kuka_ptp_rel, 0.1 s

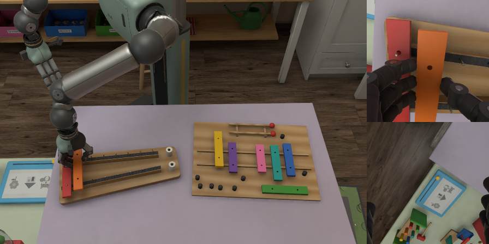R joints 131 3 -110 92 -71 41 89, 483 40 205, 0 0 -100, 0 100 0, 126, tips 0 -75 145, 23 74 147, 0 74 147, -23 74 147. L joints -45 140 29 96 -57 29 108, 564 368 91, 4 -2 -100, -88 48 -4, 25, tips 0 23 144, 23 -21 146, 0 -20 146, -23 -20 146. Torso joints 591. Base. Camera 734 1154 1210, -39 -48 -79, -78 63 1

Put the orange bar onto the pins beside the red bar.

L: PTP_REL {A1 0.01, A2 -0.28, A3 0.07, A4 0.48, A5 0.24, A6 -0.62, A7 0.30}
L: GRIP(10.7)
